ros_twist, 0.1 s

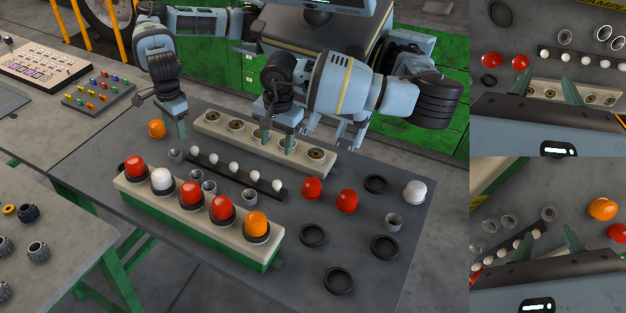R 521 -224 114, 0 0 -100, -25 -97 0, 58. L 474 88 175, -1 0 -100, 0 -100 0, 57. Base. Camera 1087 434 816, -56 -44 -70, -58 81 -4

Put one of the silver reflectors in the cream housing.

right_twist: {linear: {x: 0.025, y: -0.023, z: -0.191}, angular: {x: -0.04, y: 0.03, z: -0.31}}
right_gripper: {position: 0.058}
left_twist: {linear: {x: 0.142, y: -0.073, z: -0.151}, angular: {x: -0.01, y: -0.06, z: 0.00}}
left_gripper: {position: 0.057}
cmd_vel: {linear: {x: 0.000, y: 0.000}, angular: {z: 0.00}}
